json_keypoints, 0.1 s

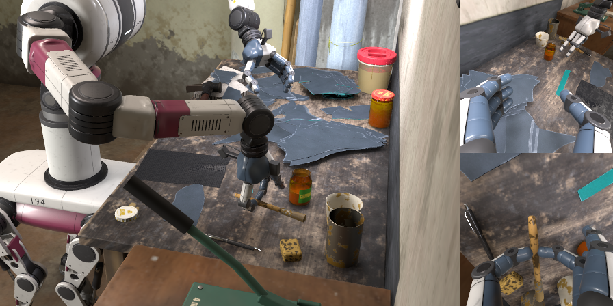R 671 -290 51, 3 11 -99, 26 96 12, 6, tips 0 -14 128, 23 79 145, 0 9 130, -23 87 142. L 625 97 186, 51 -64 -57, -78 -62 0, 79, tips 0 49 145, 23 -48 147, 0 -47 147, -23 -48 147. Camera 883 -1345 771, -22 85 -48, 97 26 1
{"right": {"points": [667.2, -304.2, 170.4, 667.8, -302.9, 49.7, 674.4, -278.1, 52.8], "thumb": [0.0, -14.4, 128.1], "index": [23.0, 79.2, 144.5], "middle": [0.0, 9.1, 129.7], "ring": [-23.0, 86.5, 141.6]}, "left": {"points": [564.3, 174.1, 255.2, 586.4, 66.3, 186.4, 664.0, 127.6, 186.4], "thumb": [0.0, 49.2, 144.8], "index": [23.0, -47.7, 146.6], "middle": [0.0, -47.4, 146.6], "ring": [-23.0, -48.1, 146.7]}}

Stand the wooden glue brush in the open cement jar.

{"right": {"points": [667.2, -304.2, 174.8, 668.5, -300.1, 54.5, 673.6, -280.9, 56.8], "thumb": [0.0, -8.2, 124.8], "index": [23.0, 78.5, 144.8], "middle": [0.0, -1.9, 123.6], "ring": [-23.0, 89.0, 140.0]}, "left": {"points": [564.2, 174.1, 255.3, 585.9, 66.1, 186.4, 664.3, 127.9, 186.4], "thumb": [0.0, 50.2, 144.6], "index": [23.0, -48.0, 146.6], "middle": [0.0, -47.8, 146.6], "ring": [-23.0, -48.4, 146.7]}}
